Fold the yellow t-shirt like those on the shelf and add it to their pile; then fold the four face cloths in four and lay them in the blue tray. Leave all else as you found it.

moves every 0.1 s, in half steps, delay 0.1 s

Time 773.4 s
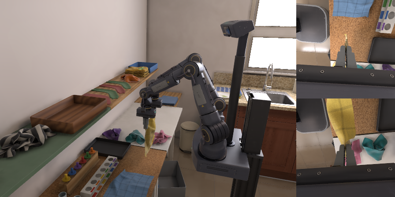C519 R509660604500600500404500529003e576562619 L496661561499600497404500529002e557561533

R453512507504500514500 L455506506505500513500
R439516509505500517500 L440510508507500517500
R439516509505500517500 L439510509507500517500
R440514508505498517500 L441508510507500517500
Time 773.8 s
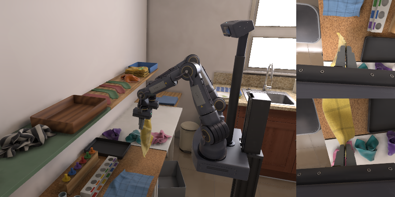C519 R497664606488599503405488529003e571565617 L484663563488599502405488528002e553563534

R441514510505498517500 L441508510508500518500
R441514510505500517500 L441508510508500518500
R440514508505500517500 L441508510507500517500e478518514
R440514508506500519500 L440508508507500517500
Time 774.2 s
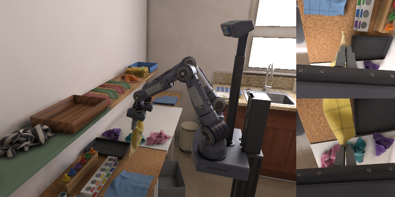C519 R486667608478597507407477527003e565568615 L473664565478597506407477527002e548566536

R441516510505500517500 L443510509507500517500
R448524511504500516500 L449520509504500516500
R453534511503500512500 L453532511504500514500
R457542512502500510500 L455540513503500512500
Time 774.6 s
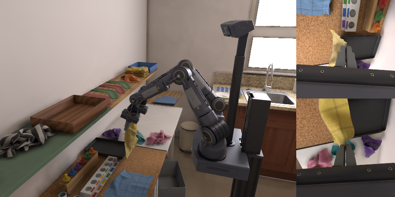C519 R473673611468594510410466526003e558573613 L461670567467594510410466526002e543571539

R460540513502500510500 L460540513504500509500
R475536507 L477538508502500506500
R494532501 L496532500
R519528494 L519526494500500500500
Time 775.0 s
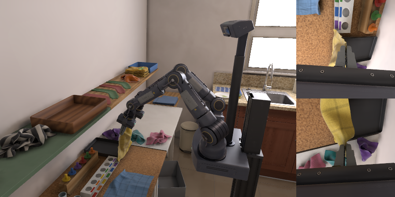C519 R469680612465593510411463526003e553579612 L456677569464593511411463526002e537576541

R539526490499500498500 L537526489499500498500
R547522487498500496500 L547524487498500496500
R547524487499500494500e504496500 L547526487498500494500
R547534487499500492500 L549534488499500492500
